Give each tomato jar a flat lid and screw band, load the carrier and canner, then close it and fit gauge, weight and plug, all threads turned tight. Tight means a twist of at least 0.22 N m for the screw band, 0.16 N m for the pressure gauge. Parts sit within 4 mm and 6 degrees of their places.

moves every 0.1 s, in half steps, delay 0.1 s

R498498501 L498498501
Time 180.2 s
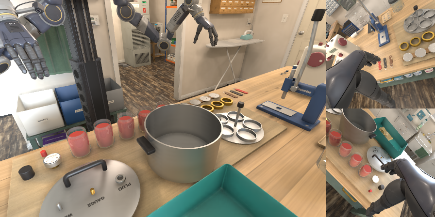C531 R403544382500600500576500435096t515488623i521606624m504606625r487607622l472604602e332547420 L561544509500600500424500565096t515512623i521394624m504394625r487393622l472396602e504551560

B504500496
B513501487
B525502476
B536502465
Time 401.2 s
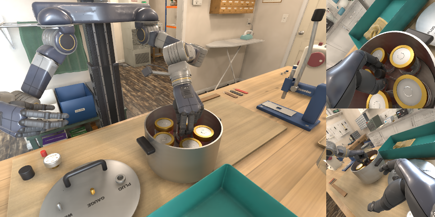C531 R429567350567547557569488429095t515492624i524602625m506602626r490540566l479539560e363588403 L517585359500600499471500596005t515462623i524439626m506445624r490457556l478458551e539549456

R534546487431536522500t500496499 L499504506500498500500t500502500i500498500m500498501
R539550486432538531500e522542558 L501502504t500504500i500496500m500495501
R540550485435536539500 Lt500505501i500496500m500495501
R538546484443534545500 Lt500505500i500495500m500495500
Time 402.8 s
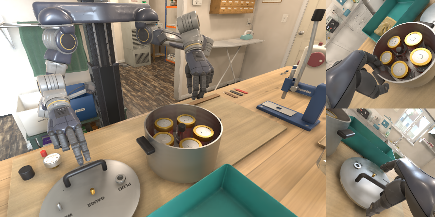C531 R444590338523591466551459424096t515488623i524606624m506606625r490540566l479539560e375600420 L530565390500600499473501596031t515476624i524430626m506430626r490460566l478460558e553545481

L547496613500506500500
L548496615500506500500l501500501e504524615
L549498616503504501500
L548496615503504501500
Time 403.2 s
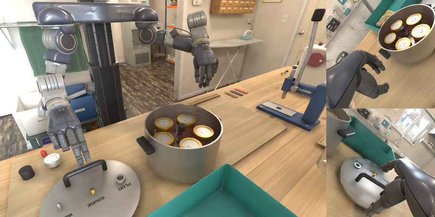C531 R444590338523591466551459424096t515488623i524606624m506606625r490540566l479539560e375600420 L541564414500600499477501597031t515476624i524430626m506430626r490460566l479461560e554551506

L547496613501504502500
L547496613501504502500e467524599
L547496613501506502500
L547496613
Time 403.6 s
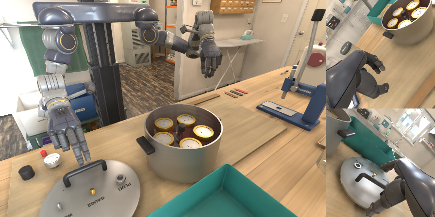C531 R444590338523591466551459424096t515488623i524606624m506606625r490540566l479539560e375600419 L552563439500600499480501598031t515476624i524430626m506430626r490460566l479461560e547557528

L547496610500504500500
L546494609502504499500
L545494607503504501500e460506555
L537496591501504502500e467500544
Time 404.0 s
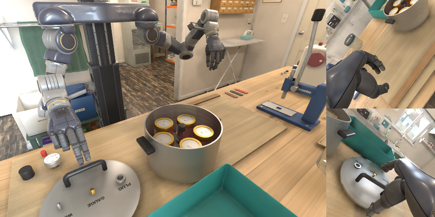C531 R444590338523591466551459424096t515488623i524606624m506606625r490540566l479539560e375600419 L563562463500600499483501599031t515476624i524430626m506430626r490460566l479461560e537562542

L527498569
L515498540502502499500
hold
L498498501
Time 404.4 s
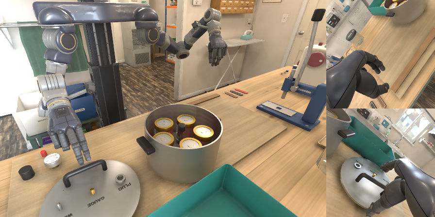C531 R444590339523591466551459424096t515488623i524606624m506606625r490540566l479539560e375600419 L567562473500600499485501599031t515476624i524430626m506430626r490460566l479461560e533562546

hold
hold
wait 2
L498500497
hold
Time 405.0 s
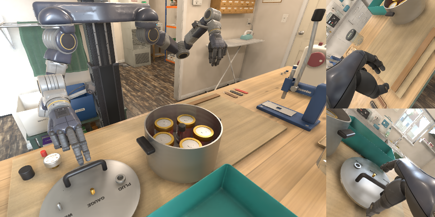C531 R444590339523591466551459424096t515488623i524606624m506606625r490540566l479539560e375600419 L567562473500600500484500599031t515476624i524430626m506430626r490460566l479461560e533562546

hold
hold
R500518493
R501536487
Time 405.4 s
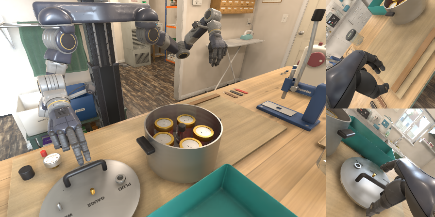C531 R445590338523591466551459424096t515488623i524606624m506606625r490540566l479539560e375601420 L567562472500600500484500599031t515476624i524430626m506430626r490460566l479461560e534562546

R502542484500502500500
R502538484
R504532488t500506502i500497501m500497500r500500499l500500499
R502522489t500502501i500498501m500498500r499500500l501500500
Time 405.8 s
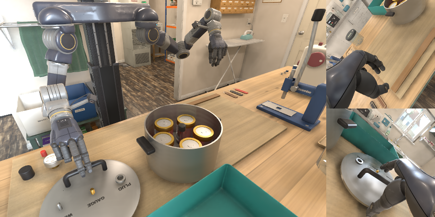C531 R445599335522591466551460424096t515488623i524606624m506606625r490540566l479539560e377602423 L567562472500600500484500599031t515476624i524430626m506430626r490460566l479461560e534562546

R501510494t500508502i500496501m500496500r500500499l500500499
Rt500499500i500501500m500500499r500500501l500500501
Rm500501500
Rt500501500i500496499m500493500
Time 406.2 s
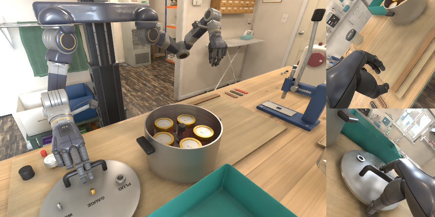C531 R446601334522591466551460424096t515490624i524601626m506603625r490540566l478539559e377602423 L567562472500600500484500599031t515476624i524430626m506430626r490460566l479461560e534562546

Ri500490500m500487501 L497500499
R498500501t501500500i500490500m500488500
Ri500490500m500488500
Ri500490500m500488500
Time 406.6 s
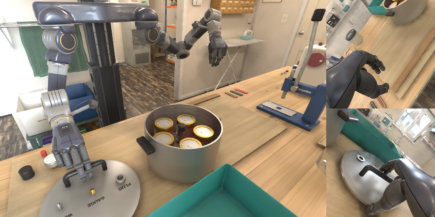C531 R446601334522591466551459424087t515489623i524592626m506591626r490540567l478539560e377602423 L567562472500600500484500599031t515476624i524430626m506430626r490460566l479461560e533562545

Ri500490500m500488500
Ri500490500m500488500
Rt500501500i500489499m500488499
Ri500488499m500487499
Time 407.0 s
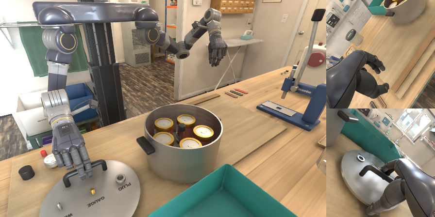C531 R446601334522591466551459424073t515489623i524578626m506576626r490540567l478539560e377602423 L567562472500600500484500599031t515476624i524430626m506430626r490460566l479461560e533562545

Rt500505501i500497500m500496500
Rt500514503i500498499m500500499r500500498l500500499
Rt500525504i499495499m500499498r500500497l501500497 L497498502
Rt501530504i499490498m500494497r500500497
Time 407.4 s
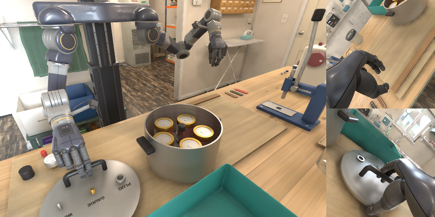C531 R446602334522592466551460424066t515491624i524575625m506570625r490540566l478539559e377602423 L567562472500600500484500599031t515476624i524430626m506430626r490460566l479461560e533562546

Rt501527503i499489498m500492497r500500497l501501497
Rt502526502i499487498r500500497l501501497
Rr500500497
Rr500500497l500500498
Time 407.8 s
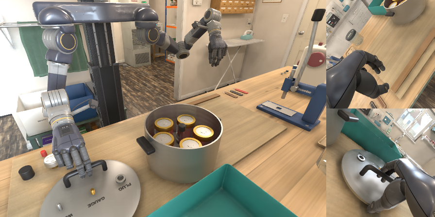C531 R446602334522592467551461423064t515494624i524575625m506570624r490540562l479540555e377602422 L567562472500600500484500599031t515476624i524430626m506430626r490460566l479461560e533562546

hold
R498494501m499493498r500501497l500500498
R498488501
R497480499
R498470501i499489498r499501498l500501499
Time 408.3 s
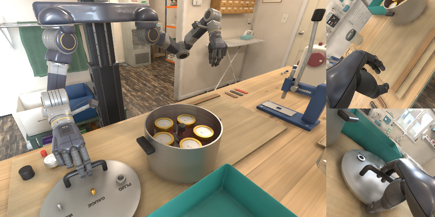C531 R446601334521592468551461423064t515493624i524574625m506569624r490541558l479540553e377601421 L567562472500600500484500599031t515476624i524430626m506430626r490460566l479461560e533562546

R497466502
R498466504
R498468504t503526502r500502499l500501499
R499478503495500496500
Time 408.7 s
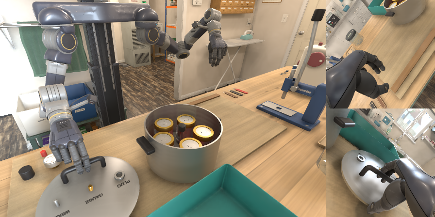C531 R446596334521592468551461423064t515493624i524574625m506569624r490541556l478541552e376600418 L567562472500600500484500599031t515476624i524430626m506430626r490460566l479461560e533562546

hold
R497494502495500496500
hold
hold
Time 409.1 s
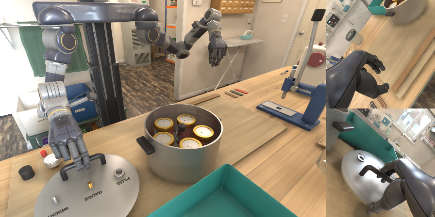C531 R446595333522592467551460423064t516492624i524574625m506568624r490543556l478542551e376600418 L567562472500600500484500599031t515476624i524430626m506430626r490460566l479461560e533562546

R499472503t501527503i499490499m500495499
R501450504e487482463
R502426506e485472445
R502414506
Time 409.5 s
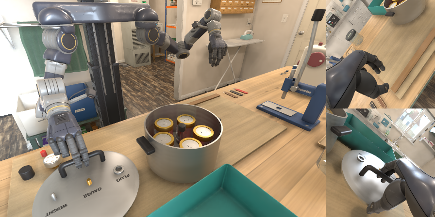C531 R446588334522592467551460424064t515492624i524574625m506569625r490543556l478542551e373597411 L567562472500600500484500599031t515476624i524430626m506430626r490460566l479461560e533562546

R503402505
R506402508
R522408519
R540424531
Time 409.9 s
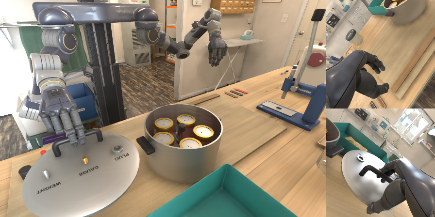C531 R448569335522592467551460424064t515492624i524574625m506569625r490543556l478542551e374586395 L567562472500600500484500599031t515476624i524430626m506430626r490460566l479461560e533562546

R559452545496498498500e534464453
R569476553e543476467
R575490555e551484476
R575492555
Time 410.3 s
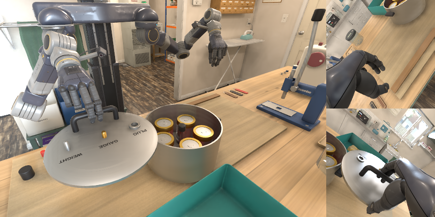C531 R462561344522592467551460424064t515492624i524574625m506569625r490543556l478542551e383580386 L567562472500600500484500599031t515476624i524430626m506430626r490460566l479461560e533562546

R575494555496498498500
R575494555t502526503
R574494557498498497500e566480487
R574492557e567478489
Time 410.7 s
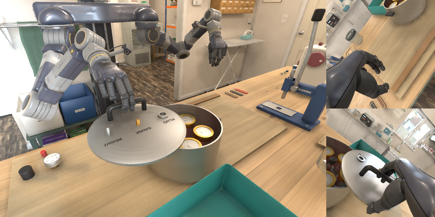C531 R480561356522592467552460424064t515492624i524574625m506569625r490543556l478542551e398576382 L567562472500600500484500599031t515476624i524430626m506430626r490460566l479461560e533562546

R574492557e572478496
R573494555495498496500e570478501
R567494549e564480506
R558494543498498497500e560482511
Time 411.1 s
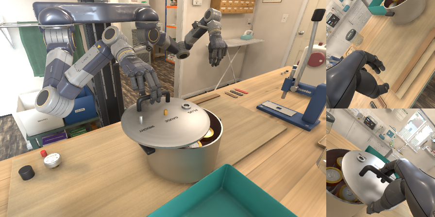C531 R497561368523592467553460425064t515492624i524574625m506569625r490543556l478542551e414571382 L567563472500600500484500599031t515476624i524430626m506430626r490460566l479461560e533562546

R542496534e543488510
R526498524e526494507
R511496512
hold
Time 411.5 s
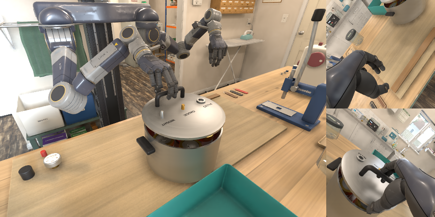C531 R506562374523592468553461425064t515492624i524574625m506569625r490543556l478542551e421569383 L567563472500600500484500599031t515476624i524430626m506430626r490460566l479461560e533562546

hold
hold
Rt501525503
hold
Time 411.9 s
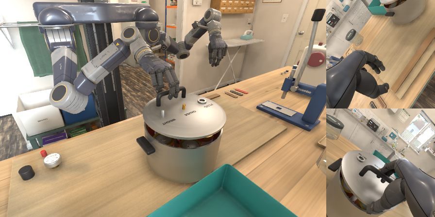C531 R506562374523592468553460425064t515492624i524574625m506569625r490543556l478542551e420569383 L567562472500600500484500599031t515476624i524430626m506430626r490460566l479461560e533562546

R496496501
R494502499
R493508497
R496508498
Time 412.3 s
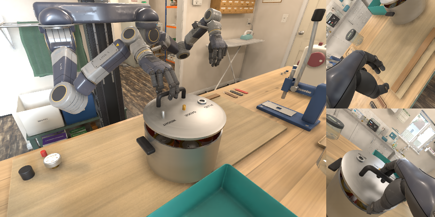C531 R506563374523592468553461425064t515492624i524574625m506569625r490543556l478542551e419571384 L567562472500600500484500599031t515476624i524430626m506430626r490460566l479461560e533562546

R497508499
R496508501
R494510502
R495510503497500495500
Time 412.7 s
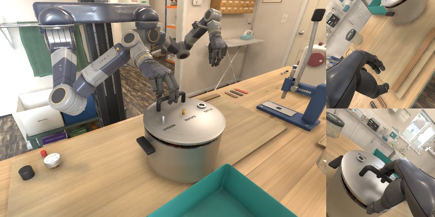C531 R506566373523592468553460425064t515492624i524574625m506569625r490543556l478542551e418573384 L567562472500600500484500599031t515476624i524430626m506430626r490460566l479461560e533562546

R497512502
R497512502
R497510502
hold
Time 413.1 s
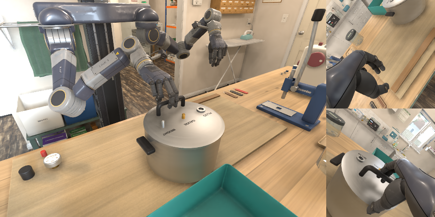C531 R506570373525591468553460425064t514492624i524574625m506569625r490543556l478542551e416575386 L567562472500600500484500599031t515476624i524430626m506430626r490460566l479461560e533562546

hold
hold
R496494501
Rt503524503m500495498
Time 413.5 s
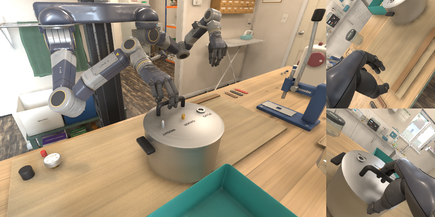C531 R506570373524592468553460425064t515492624i524574625m506569625r490543556l478542551e416575386 L567562472500600500484500599031t515476624i524430626m506430626r490460566l479461560e533562546

hold
hold
R497494502
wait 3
R496502501500500500500t502517503i499493499m500497499
R497506499500498500500t500505501i500498500m500499500
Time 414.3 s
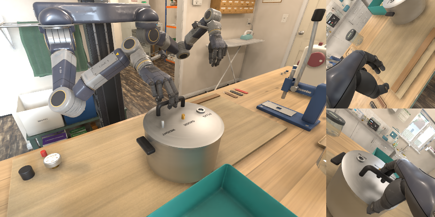C531 R506570373524592468553460425064t515492624i524574625m506568625r490543556l478542551e416575386 L567562472500600500484500599031t515476624i524430626m506430626r490460566l479461560e533562546

Rt500499500i500501500m500501500
Rt500498499i500502500m500503500
Rt500497499i500503500m500504500
Rt500497499i500504500m500505500
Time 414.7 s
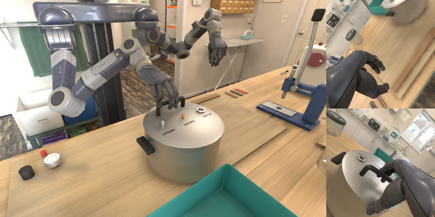C531 R506571373524592469554460425069t515490623i524577626m506570625r490543556l478542551e416576386 L567562472500600500484500599031t515476624i524430626m506430626r490460566l479461560e534562546

Ri500522499m500521500r500499502l500500503
Rt500499500i500528498m500533500r500498506l500499504
Ri500521498m500528500r500499504l501498506
R497496502t500501500r500497504l501499503
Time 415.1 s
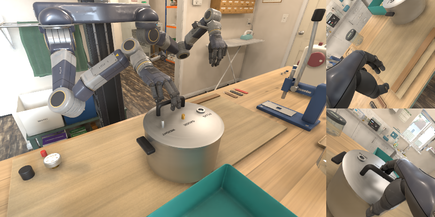C531 R506571373524592468554460426096t515487623i524602625m506598626r490541560l478541554e416576386 L567562472500600500484500599031t515476624i524430626m506430626r490460566l479461560e534562546

R493486504r500498504l500500502
R489472509l500500502
R487464513
R484458513r500501502
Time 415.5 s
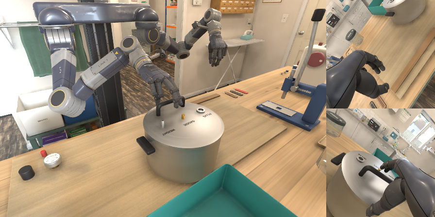C531 R505567375524592468554460426096t515488623i524605624m506606625r490539564l478540558e417574385 L567562472500600500484500599031t515476624i524430626m506430626r490460566l479461560e534562546

R476450504501498502500
R463450491504498502500l500499501
R430470474509496506500e461488478
R401496463511492509500t500510502i500493502m500496500l501499501
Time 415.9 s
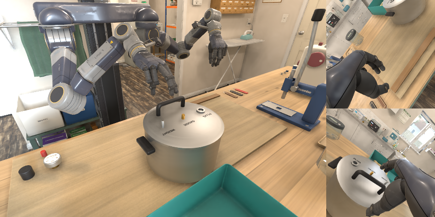C531 R499558374523593471555462426096t515488623i524605624m506606625r490540566l478539559e415570381 L567562472500600500484500599031t515476624i524430626m506430626r490460566l479461560e534562546

R390518458511492509500t500518502i500483502m500488500
R393536458511492509500m500488500
R397546461511492509500t500512500i500489500m500488500
R401550463509492511500t500504500i500498499m500489500e409546537
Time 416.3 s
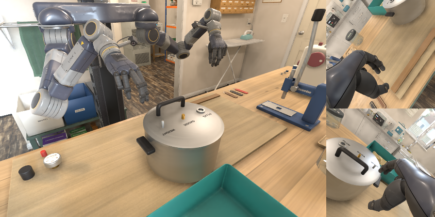C531 R475563365518596480562473426072t515504625i524589626m506594625r490540566l479539560e395579385 L567562472500600500484500599031t515476624i524430626m506430626r490460566l479461560e534562546

R401552463508494509500t500504500i500497500m500495500e415542545
R401552463508494509500i500497500m500495500
R401554463511492509500t500506500i499498500m500499500
R401554463509492511500t500501500i500498500m500498500
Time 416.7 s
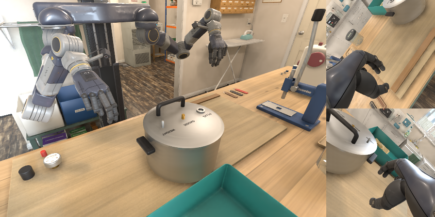C531 R454575358513598488568482428061t515509625i524585626m506586625r490540566l479539560e378589396 L567562472500600500484500599031t515476624i524430626m506430626r490460566l479461560e534562546

R401554463509492511500t500506500i500497500m500496500l500500499
R401552463509492511500t500498500i500499500m500499500l500501500
R403550463509494511500l500501500e465508533
R410548466507494510500l500500501e467502527
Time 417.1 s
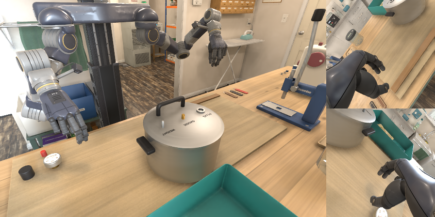C531 R432587350506600496573493432056t515512625i524583626m506583625r490540566l479539559e370593406 L567562472500600500484500599031t515476624i524430626m506430626r490460566l479461560e534562546

R427538474506494508500
R450526483504496507500
R474512491
hold
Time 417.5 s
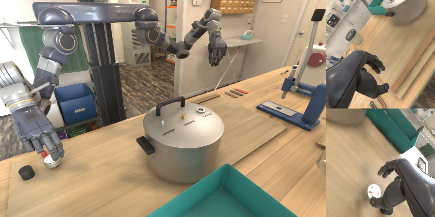C531 R418594345501600500575500434059t515510625i524584626m506584625r490540566l479539560e366593409 L567562472500600500484500599031t515476624i524430626m506430626r490460566l479461560e534562546

R498500501
hold
R497502502
R494514502
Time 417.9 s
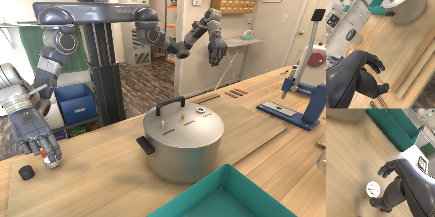C531 R418594344500600500575500434059t515510625i524584626m506584625r490540566l479539560e366593410 L567562472500600500484500599031t515476624i524430626m506430626r490460566l479461560e534562546

R491526501500498500500
R494532502
R497530502t500503500i500496500m500496500
R498522501t500511500i500488500m500488500
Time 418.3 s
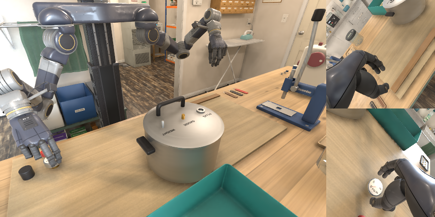C531 R417600345500600500576500435059t515510625i524584626m506584625r490540566l479539560e368596414 L567562472500600500484500599031t515476624i524430626m506430626r490460566l479461560e534562546

R498516501t500512500m500488500
Rt500511500i500493500m500490500
R498502501t500499500i500498500m500499500
Rt501506499i500495499m500497499r500500499l500500499
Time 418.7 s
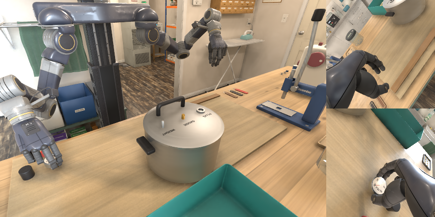C531 R417603345500600500576500435043t515516625i524574626m506574626r490540566l479539560e369597415 L567562472500600500484500599031t515476624i524430626m506430626r490460566l479461560e534562546

Rt501514497i499492498m500494497r500500497l501500497
Rt501520496i499490498m500492497
Rr500500497l501500497
Rt502520496i499489498m500491498r500500497l501500497
R501496502
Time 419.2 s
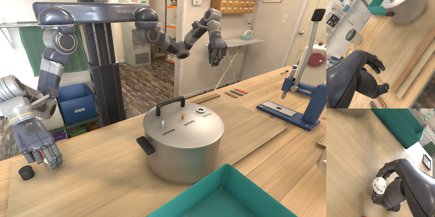C531 R416603344500600500576500435040t515518624i524573625m506573625r490540562l479539556e369597415 L567562472500600500484500599031t515476624i524430626m506430626r490460566l479461560e534562545

R508468502500498500500r500500497l500500498
R522438504500492500500l500500498
R553428508500482500500r500501497l500500498
R585430513500472500500
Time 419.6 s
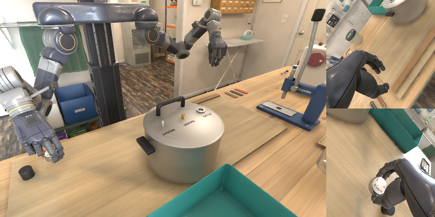C531 R423593345500600500580500440040t515518624i524573625m506573625r490540559l479539553e368592406 L567562472500600500484500599031t515476624i524430626m506430626r490460566l479461560e534562545

R599432516500468500500l500501498e520444415
R602434516500466500500e531440417
R601436514500466500500r499501499e544440422
R601434514499468498500e556438429
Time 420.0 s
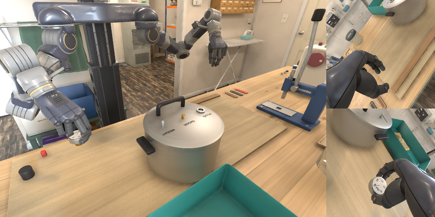C531 R445578348499600500593501462040t515518624i524573625m506573625r490541557l479540552e375579387 L567562472500600500484500599031t515476624i524430626m506430626r490460566l479461560e534562546

R599434516499468498500t503520496r500501499l500501499e563436436
R599434516499466498500e572434445
R601436514499466498500e578432455
R601436514501468497500i498489498r499502499l500501500e584428463
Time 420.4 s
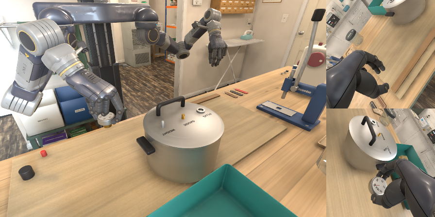C531 R468564351499600500599501487040t516518625i524573625m506573625r490542556l478541551e390564375 L567562472500600500484500599031t515476624i524430626m506430626r490460566l479461560e533562546

R599436516502468499500
R601438514499466498500
R607454516499464498500
R610474518499464498500
